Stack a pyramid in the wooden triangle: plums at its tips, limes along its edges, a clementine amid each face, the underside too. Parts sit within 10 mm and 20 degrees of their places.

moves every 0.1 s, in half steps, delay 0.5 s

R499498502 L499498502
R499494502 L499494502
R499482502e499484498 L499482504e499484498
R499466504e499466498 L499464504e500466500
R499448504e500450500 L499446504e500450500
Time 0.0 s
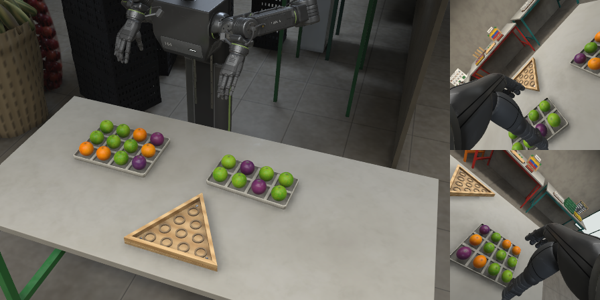C540 R423715638500600500453500412081t513490603i518589604m503590605r489590602l476588586e385658716 L505725599500600500546500589081t513510603i518411604m503410605r489410602l476412586e575687666

R499434504e501446502 L499434504e498442501
R499436504e500446500 L499436504e498444501
R499440502e500446500 L499440502e498444499
R499446502e499448498 L501444502e499446498
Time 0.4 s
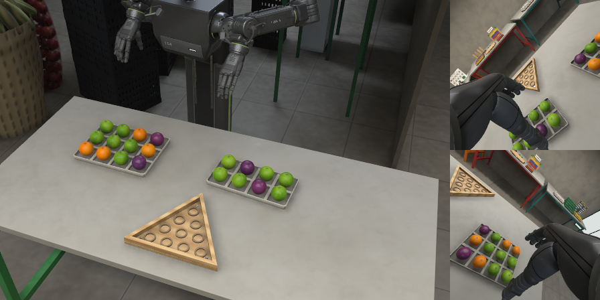C540 R423712638500600500453500412081t513490603i518589604m503590605r489590602l476588586e385656716 L505722599500600500546500589081t513510603i518411604m503410605r489410602l476412586e575685666

R499446502e501448498 L501446502e499446498
R499448504e499448498 L499446502e500448500
R499448504e499448498 L499448504e499448498
R499456504e501448496 L499456504e501450498
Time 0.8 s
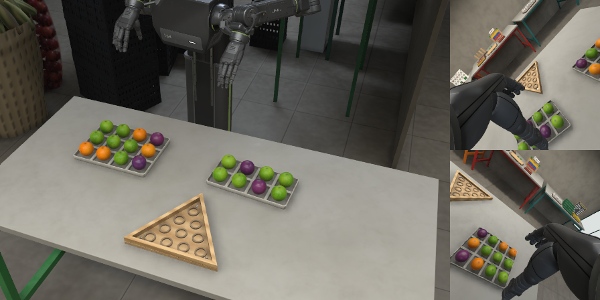C540 R423702638500600500453500412081t513490603i518589604m503590605r489590602l476588586e385646717 L505712599500600500546500589081t513510603i518411604m503410605r489410602l476412586e575675667

R499472502e501460496 L499470504e501464498
Re501478496
L499496502
hold
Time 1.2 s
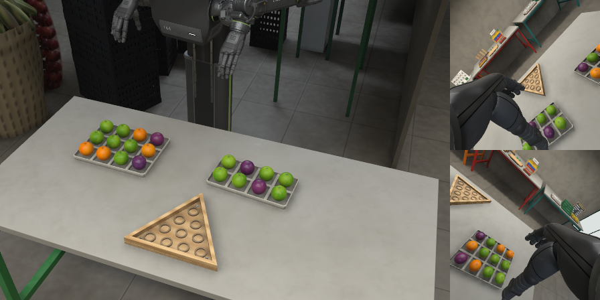C540 R423693638500600500453500412081t513490603i518589604m503590605r489590602l476588586e385638717 L505703599500600500546500589081t513510603i518411604m503410605r489410602l476412586e575666667

hold
hold
hold
B501502500
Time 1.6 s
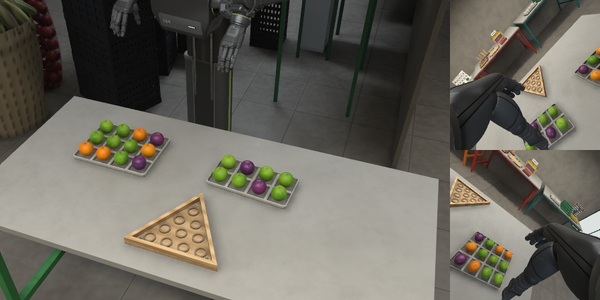C540 R423690638500600500453500412081t513490603i518589604m503590605r489590602l476588586e385632716 L505699599500600500547500589081t513510603i518411604m503410605r489410602l476412586e575662666

B503507499
B506515498
B510523497
B513530496
B516536495
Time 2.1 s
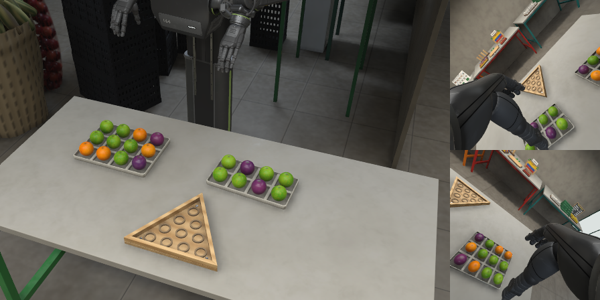C540 R423689638500600500453500412081t513490603i518589604m503590605r489590602l476588586e385632716 L505699599500600500546500589081t513510603i518411604m503410605r489410602l476412586e575662666

B518541494
R503498503 B520547493
L501498504 B522552492
B525556492
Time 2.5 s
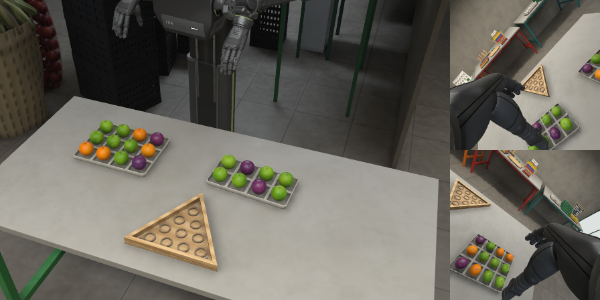C540 R429690630500600500452500412081t513490603i518589604m503590605r489590602l476588586e390633709 L510699590500600500547500588081t513510603i518411604m503410605r489410602l476412586e580662658

B526560491
B527563491
B528565490
B529565491
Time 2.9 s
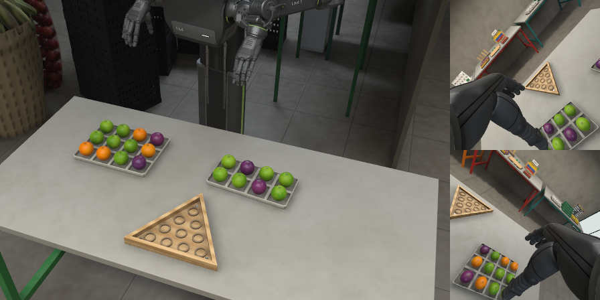C540 R440689614500600500451500413081t513490603i518589604m503590605r489590602l476588586e403632695 L521699573500600500549500587081t513510603i518411604m503410605r489410602l476412586e592662640

B529566491
B528565491
B528564490
B527562491
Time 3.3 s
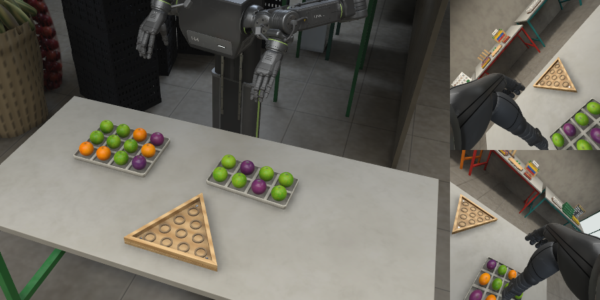C540 R455690592500600500448500414081t513490603i518589604m503590605r489590602l476588586e419632675 L535699549500600500551500586081t513510603i518411604m503410605r489410602l476412586e606662615

B526559491
B524555492
B522551493
B520546494
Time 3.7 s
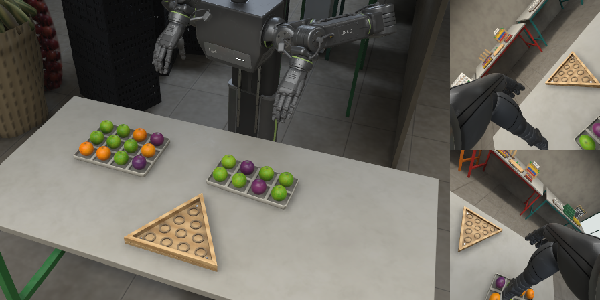C540 R469689570500600500446500416081t513490603i518589604m503590605r489590602l476588586e435632654 L548699524500600500554500584081t513510603i518411604m503410605r489410602l476412586e621662589

B517540494
B515533495
B512527496
B509520497
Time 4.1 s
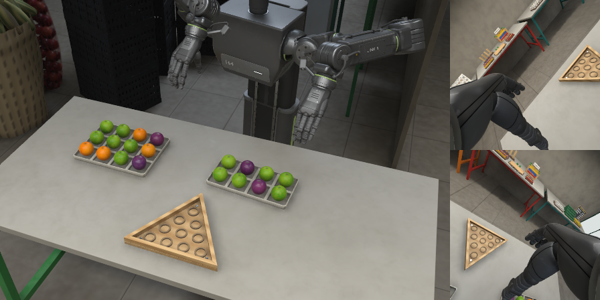C540 R480690553500600500444500417081t513490603i518589604m503590605r489590602l476588586e449632635 L557699506500600500555500583081t513510603i518411604m503410605r489410602l476412586e633662566

B505513498
hold
hold
hold
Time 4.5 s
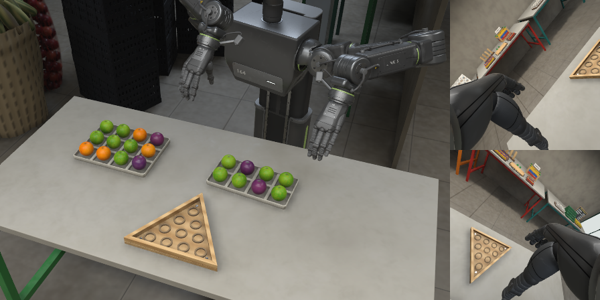C540 R487689540500600500443500418081t513490603i518589604m503590605r489590602l476588586e457632624 L564699492500600500557500582081t513510603i518411604m503410605r489410602l476412586e641662551

hold
hold
hold
hold
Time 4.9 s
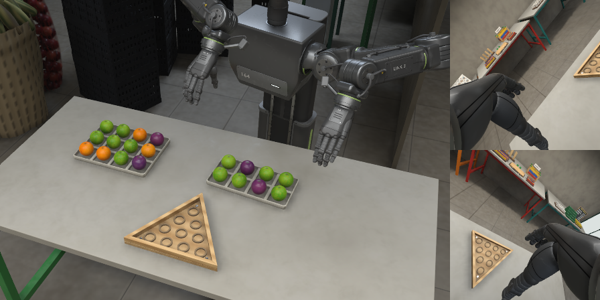C540 R488689538500600500443500418081t513490603i518589604m503590605r489590602l476588586e459632621 L565699489500600500557500582081t513510603i518411604m503410605r489410602l476412586e642662548

hold
hold
hold
hold
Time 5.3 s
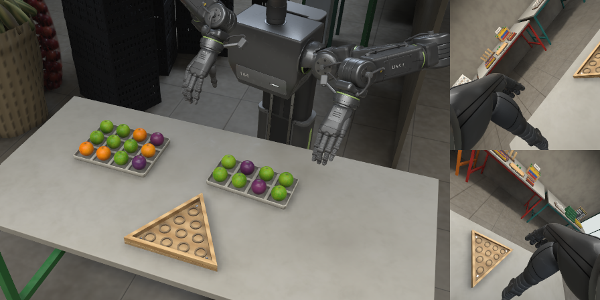C540 R488690538500600500443500418081t513490603i518589604m503590605r489590602l476588586e460632620 L565699489500600501557500582081t513510603i518411604m503410605r489410602l476412586e642662548

hold
hold
Li499500500m500504500r500501500
Li498500500m500524497r500515501l500505502
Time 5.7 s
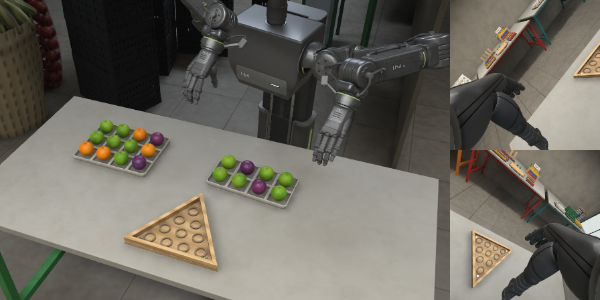C540 R488689538500600500443500418081t513490603i518589604m503590605r489590602l476588586e459632621 L565699490500600500557500582081t513510603i518411604m503410605r489410602l476412586e642662548

Li496500500m501545480r500540492l503528506
Li496500500m501544466r502552467l506550491
Lm501525463r502536454l505546466
Lm500508478l502525462
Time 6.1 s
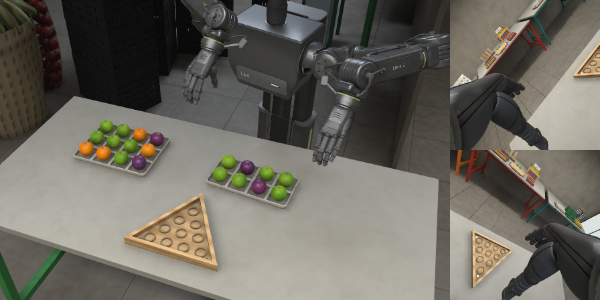C540 R488689538500600500443500418081t513490603i518589604m503590605r489590602l476588586e459632621 L565699489500600500557500582081t513510603i517411604m503414605r489411602l476412586e642662548

Lm501502491l501503476
Lm501501497l501499493
Lr500500499l501500498
Ri499500500m500496500r500499500 Lm500500499l501500498
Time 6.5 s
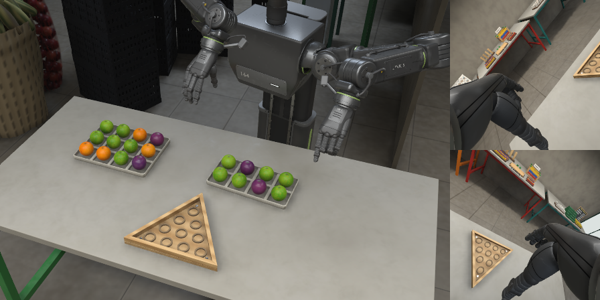C540 R488689538500600500443500418081t513490603i518589604m503590605r489590602l476588586e459632621 L565699489500600500557500582061t513510603i513412604m505463568r491466564l481468566e642662548

Ri498500500m500476497r500485501l500495502
Ri496500500m501455480r501459492l503472506 Ll500500499
Ri496500500m502456466r502448467l506450491 Ll500500499
Rm501475463r502465458l505454466
Rr501487465l501476462
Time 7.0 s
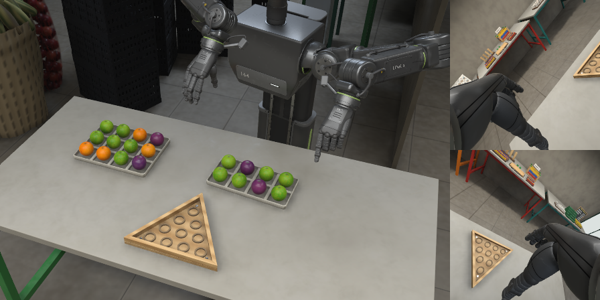C540 R488689538500600500443500418081t513490603i517589604m503589605r489590602l476588586e459632621 L565699489500600500557500582060t513511603i513412604m506464562r491466556l482468552e642662548

Rm500499492l501496477
Rm500499497r500500494
Rt500502501i500498501l501501496 Lt500498501i500502501
R492502502500496500500t500505501i500495501 L505506503t500495501i500505501
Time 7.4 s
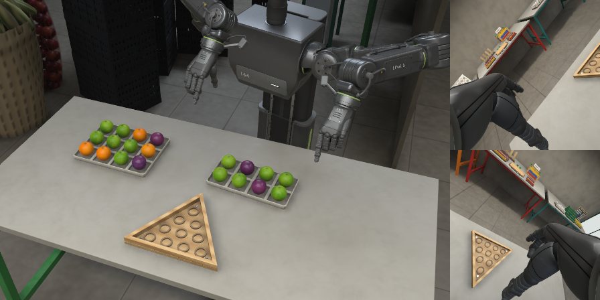C540 R488689538500600500443500418063t513490603i514589604m504540578r491538581l481545585e459632621 L565699489500600500557500582060t513511603i513412604m505464562r491466556l482468550e642662548

R482506503500492500500 L513516503500502500500
R463516500500484500500t500505501i500495500 L531534500500504500500t500495501i500505500
R445526497500476500500 L546554500500506500500
R429536497500468500500 L561578502500508500500e536530538
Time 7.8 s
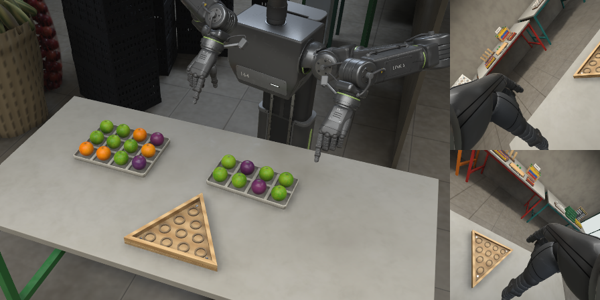C540 R488689538500600500443500418060t513490603i513588604m505537563r491534556l482532553e459632621 L565699489500600500557500582060t513511603i513412604m505464562r491466556l482468550e642662548

R419542500500464500500 L569598503499510498500
R414548503498462501500t500502500 L572612511499514498500t500498500
R413552508498462501500 L566622519499516498500
R414556512498462501500t500499500i500499501e436564537 L554628529500518500500t500501500i500501501
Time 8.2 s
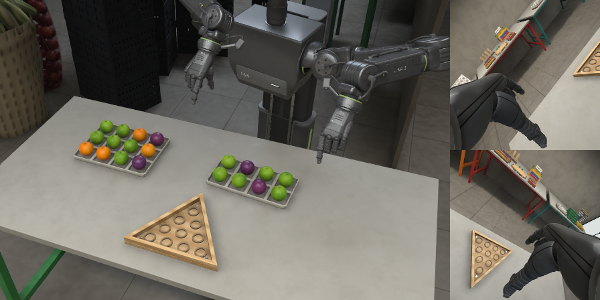C540 R485691538500600500448500415051t513495604i513581605m505536562r492534556l482533550e454635622 L568703489500600500558500582051t513505604i513419605m505464562r491466556l482468550e646668549

R415560515500462500500t500500499i499500500e440566538 L539630537500520500500t500500499i499500500
R416564519500462500500e445568540 L518628549499524498500
R417566523500462500500e447574540 L496622561499526498500
R419570529500462500500i500501500e452574543 L470612573501528498500
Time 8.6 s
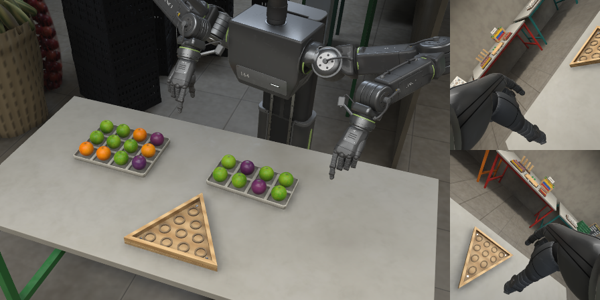C540 R469699537500600500469500405047t513498605i513580605m505536562r492534556l482533550e441645627 L580722490500600500564500576047t513502605i513420605m505464562r491466556l482468550e651668558

R420574533500462500500e458574543 L450600581502528499500
R423576538498464501500e464574541 L431588586500528500500i501500500
R426578541498466501500e469572544 L419576589500528500500
R432578546498466501500e474568542 L411564589500526500500
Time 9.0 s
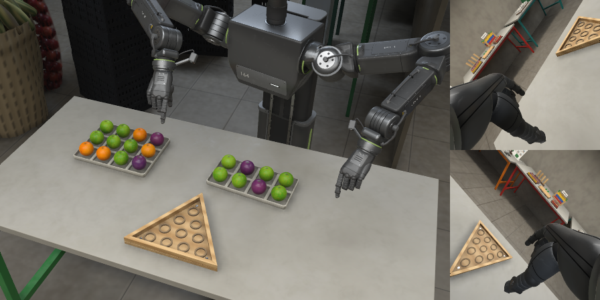C540 R457709539500600500489500401047t513498604i512580605m505536562r492534556l482533550e432657633 L585742495500600500573501569047t513502604i512420605m505464562r491466556l482468550e652670559

R435580551500468500500 L404556587500524500500
R440580554500470500500 L400548586500524500500
R443580555501472502500 L395542585498524501500
R445582557501472502500 L393536586498522501500
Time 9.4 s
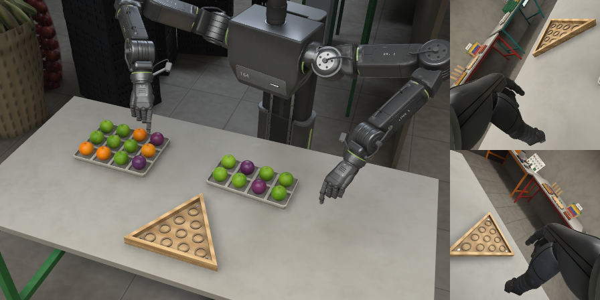C540 R442723545500600500513500401048t513498604i512581605m505536562r492534556l482533550e425669641 L575761510500600500584500554047t513502604i513420605m505464562r491466556l482468550e651677552

R448582560501474502500 L391532587500522500500
R453582563500474500500 L389526585500522500500
R456582564500476500500 L387524586501522502500
R458582566500478500500 L386520584501520502500e386622455
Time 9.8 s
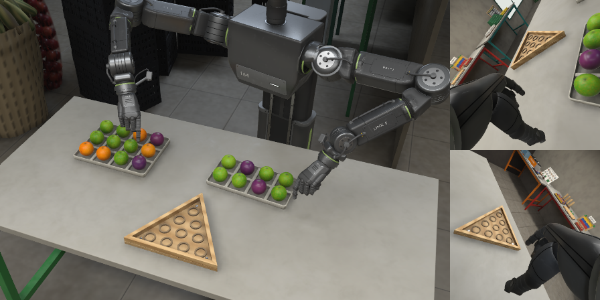C540 R433735552501600500529499404048t513498604i512581605m505536562r492534556l482533550e422680648 L560769523500600500590500543047t513502604i513420605m505464562r491466556l482468550e646693541

R461582567500480500500e503532524 L386518584501520502500e376614464
R463582568501480502500 L386516582500520500500e363604472
R466582570501480502500 L384514582498520501500e356596484
R468582571501480502500 L384512582500518500500e353584495
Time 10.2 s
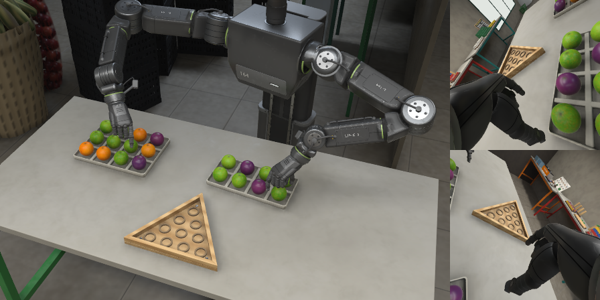C540 R423751563501600500545500411048t513498604i512581605m505536562r492534556l482533550e421689654 L539775539500600500595500530047t513502604i513420605m505464562r491466556l482468550e633714531

R470580573500482500500 L385510580501518502500e354570506
R477570565500486500500 L403506569501516502500
R482558553500488500500 L426504554501512502500
R491534534 L457502533
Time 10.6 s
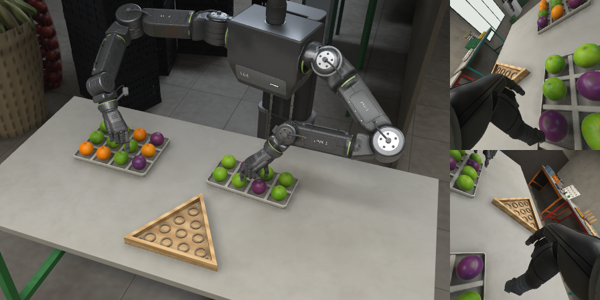C540 R417763573500600500554500416048t513498604i512581605m505536562r492534556l482533550e421695659 L522778551500600500598500520047t513502604i513420605m505464562r491466556l482468550e611732526

R499516517
hold
hold
hold
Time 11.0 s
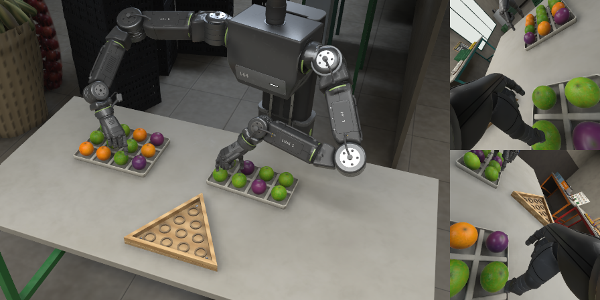C540 R411778586501600500562499422048t513498604i512581605m505536562r492534556l482533550e422699661 L502780564501600500600499509047t513502604i513420605m505464562r491466556l482468550e590742527

R502498499
hold
hold
R504496499 L504498501
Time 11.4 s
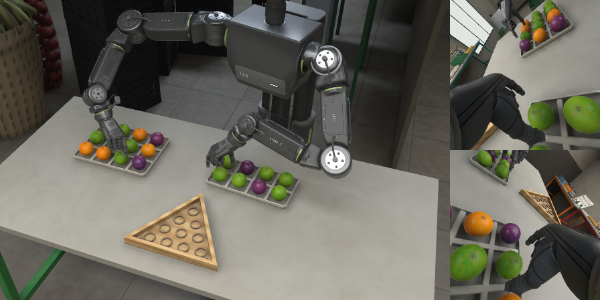C540 R411780588501600500564499423048t513498604i512581605m505536562r492534556l482533550e422700662 L499780566500600500600500508047t513502604i513420605m505464562r491466556l482468550e586744528

hold
R504496501 L504498501
hold
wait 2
R502532499t500504500i501498500
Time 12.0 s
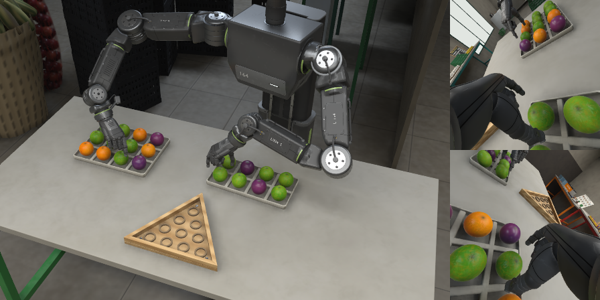C540 R411780588500600500564500423048t513498604i512581605m505536562r492534556l482533550e422700662 L499780566500600500600500508047t513502604i513420605m505464562r491466556l482468550e587744528

R502562499t500510500i501493500
R504566499t500514500i500488500
R504546501t500512500i500488500
Rt500504500i500496500
R502506501t500501500
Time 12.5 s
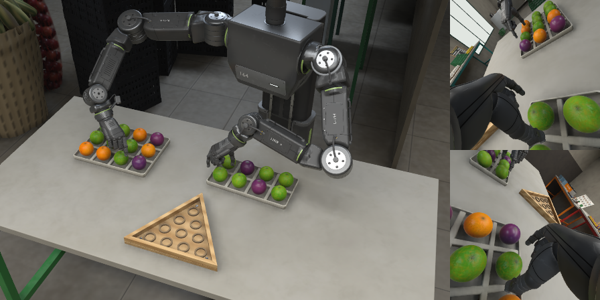C540 R411782588500600500564500423045t513501604i513579605m505536562r492534556l482533550e422700661 L500780566500600500600500508047t513502604i513420605m505464562r491466556l482468550e587743528

Rt500506500i500494500m500500499r500500498l500500499
Rt501512499i501489499m500500497l500500498
R502502501t501513499i501489499r500500497
R502500501t501514499i501487499m500500497l501500498
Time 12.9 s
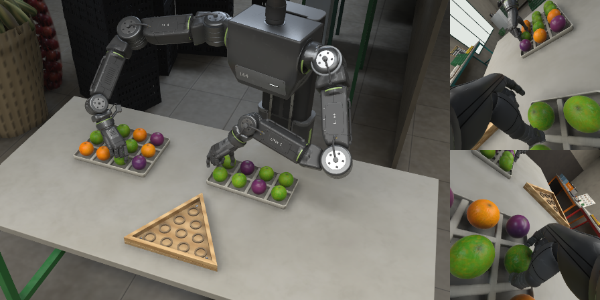C540 R411790587501600500564499423032t513509604i513570605m505536562r492534556l482533550e422705658 L499780566500600500600500508047t513502604i513420605m505464562r491466556l482468550e587743528

R502496501m500500497r500500498l501500498
R502490501r500500498
R504468499m500500497r500500498l500500498e500480506
R510444491
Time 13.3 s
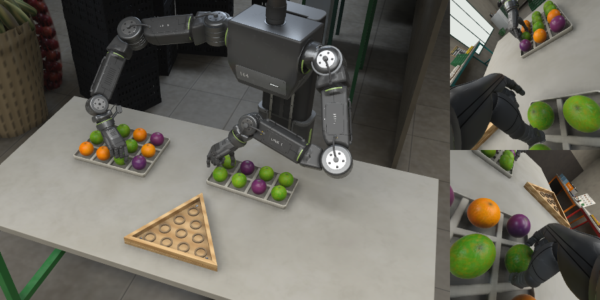C540 R411790587500600500564500423030t513510604i513569605m505536559r492534554l482533548e422705658 L500780566500600500600500508047t513502604i513420605m505464562r491466556l482468550e587743528

R525430462500504500500m500500498r500500498l500500498
R543432432500506500500
R557444405500510500500m500501499r500501498l500501498
R565456392500510500500e491480432
